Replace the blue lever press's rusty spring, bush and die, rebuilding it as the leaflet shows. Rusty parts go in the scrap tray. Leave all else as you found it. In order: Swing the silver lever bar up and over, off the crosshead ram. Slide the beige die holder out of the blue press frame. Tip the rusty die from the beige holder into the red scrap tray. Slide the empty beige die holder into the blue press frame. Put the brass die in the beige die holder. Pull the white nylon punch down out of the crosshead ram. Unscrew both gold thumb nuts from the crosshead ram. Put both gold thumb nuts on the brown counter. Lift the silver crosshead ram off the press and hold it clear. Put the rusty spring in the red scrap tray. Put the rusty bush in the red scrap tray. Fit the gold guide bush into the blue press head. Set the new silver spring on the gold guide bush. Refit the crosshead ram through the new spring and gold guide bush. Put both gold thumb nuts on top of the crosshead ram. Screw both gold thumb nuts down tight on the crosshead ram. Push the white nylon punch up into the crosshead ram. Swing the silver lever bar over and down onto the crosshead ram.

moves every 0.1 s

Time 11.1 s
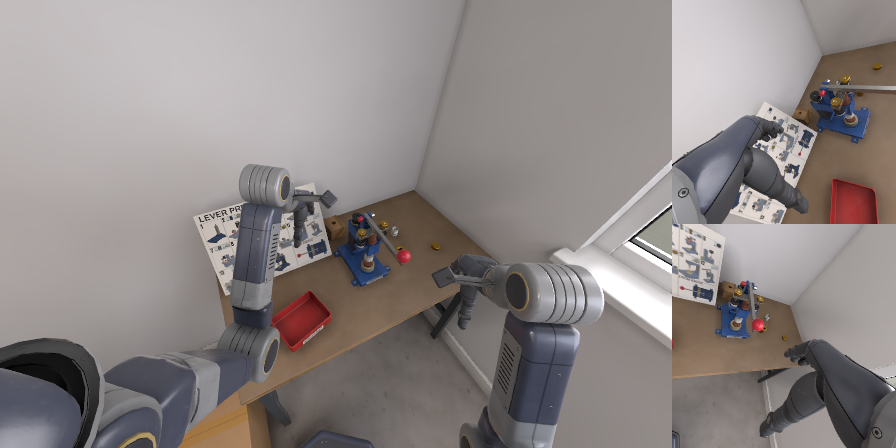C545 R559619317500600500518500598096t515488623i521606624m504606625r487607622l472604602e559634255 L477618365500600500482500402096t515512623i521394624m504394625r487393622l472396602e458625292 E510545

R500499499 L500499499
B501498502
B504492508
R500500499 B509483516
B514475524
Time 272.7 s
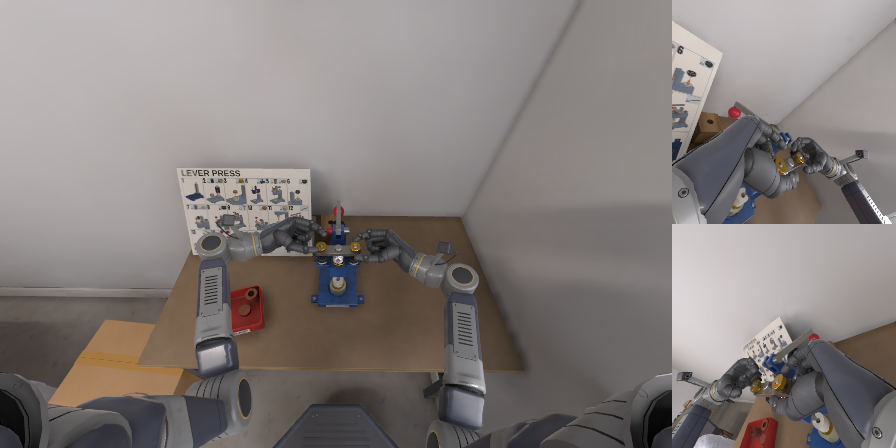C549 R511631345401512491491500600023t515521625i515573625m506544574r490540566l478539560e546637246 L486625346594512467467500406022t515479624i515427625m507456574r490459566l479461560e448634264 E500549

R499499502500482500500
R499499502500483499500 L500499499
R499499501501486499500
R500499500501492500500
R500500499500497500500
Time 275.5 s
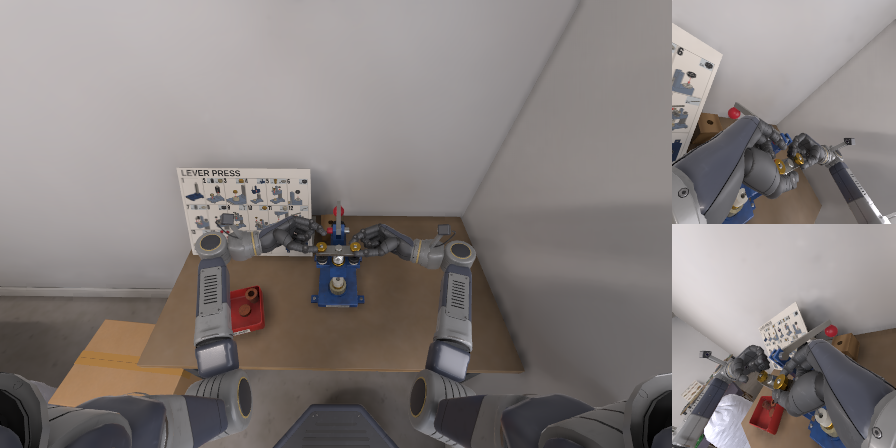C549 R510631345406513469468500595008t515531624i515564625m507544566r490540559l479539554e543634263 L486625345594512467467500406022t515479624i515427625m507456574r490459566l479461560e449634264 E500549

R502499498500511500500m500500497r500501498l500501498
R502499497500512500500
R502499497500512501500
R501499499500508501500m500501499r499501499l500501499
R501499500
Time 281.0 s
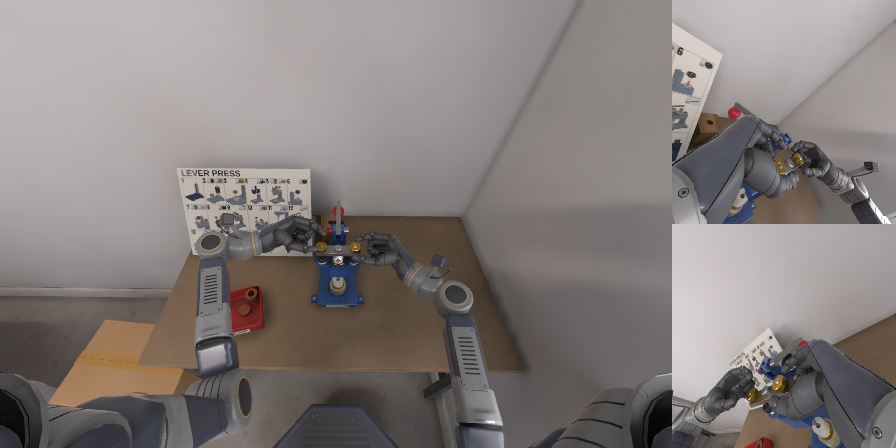C549 R511631344402512515515500599023t515521625i515573626m506543574r490540566l479540559e552637235 L486625346594512467467500406022t515479624i515427625m507456574r490459566l479461560e448634264 E500549

R499500502500482500500
R499499503500481500500
R498499503500481499500
R498499502500483499500
R498499501500484500500
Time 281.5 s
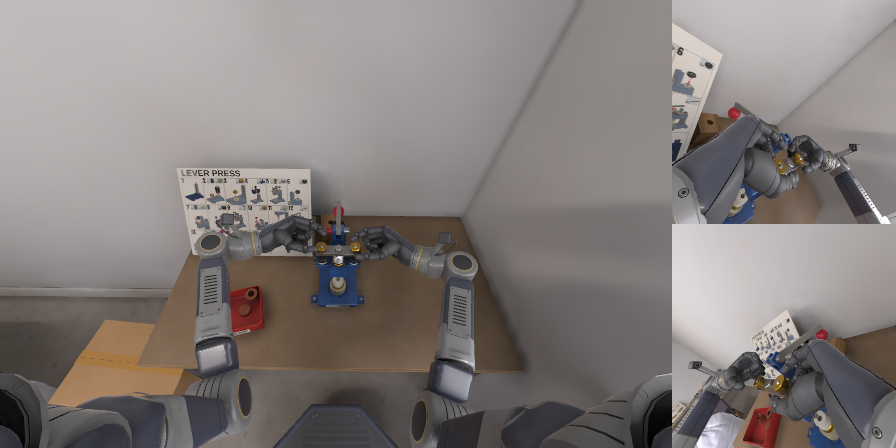C549 R511631345403512479479500598023t515521625i515574626m506543574r490540566l478539560e542635257 L486625345594512467467500406022t515479624i515427625m507456574r490459566l479461560e448634264 E500549

R499499500501488500500
R500499500
hold
hold
R501499498t500506500i500494500
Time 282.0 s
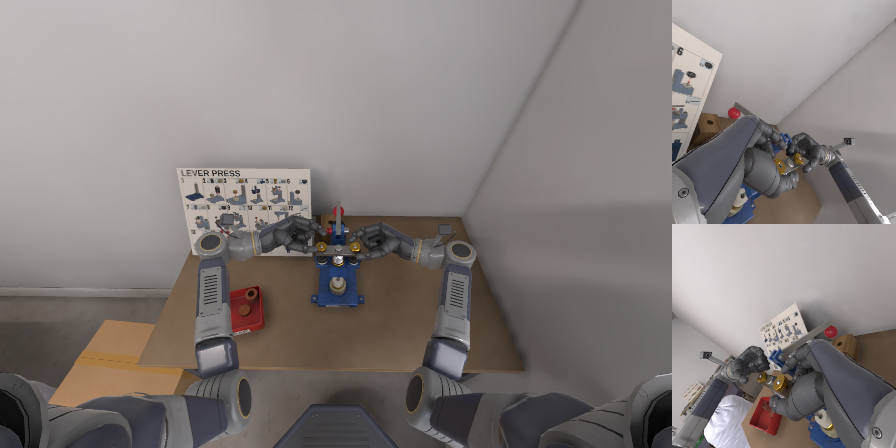C549 R511631345406512469468500595023t515521625i515573626m506543574r490540566l478539560e541633264 L486625345594512467467500406022t515479624i515427625m507456574r490459566l479461560e448634264 E500549

R501499498499500500500t501513500i501487500
Rt500512500i501487500
Rt500505499i500494499
Rt502516494i503481493m500500498r500500498l501500498
Rt504531486i506467484m500500497r500500497
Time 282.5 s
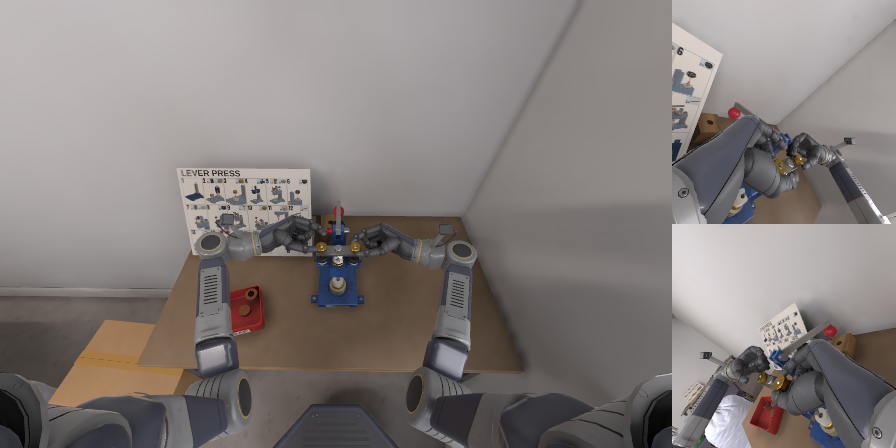C549 R511631345406512469468501595011t515529625i515566626m506543574r490540566l478539560e541633264 L486625345594512467467500406022t515479624i515427625m507456574r490459566l479461560e448634264 E500549

Rt505539480i508460478m500500497r500500497l501500497
Rm500500497r500500497
Rt505540479i508458476m500500497r500500497l501500497
Rm500500497r500500497
Rm500500497r500500497l500500498
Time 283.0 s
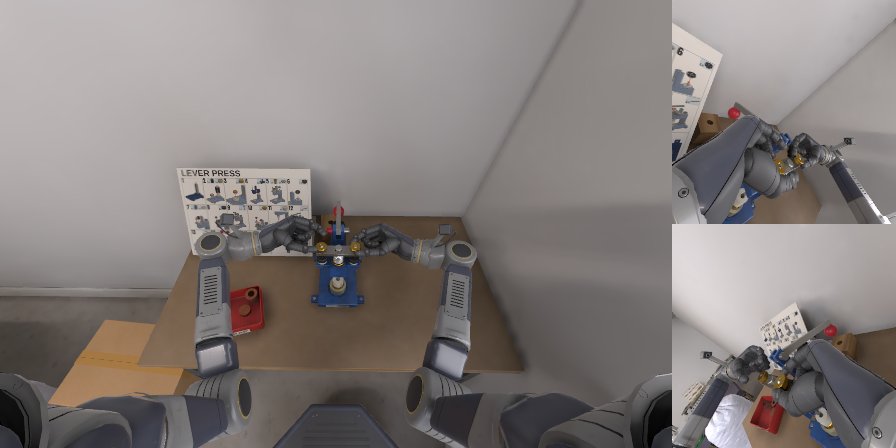C549 R511631345406512468468501595008t515532624i516565626m506544569r490540561l479539555e541633264 L486625345594512467467500406022t515479624i515427625m507456574r490459566l479461560e448634264 E500549

Rm500500497r500501497l500500498
R501500499500501500500
R501500499500506500500m500500497r500501498l500501498
R501500498501511500500
R501500497501513500500
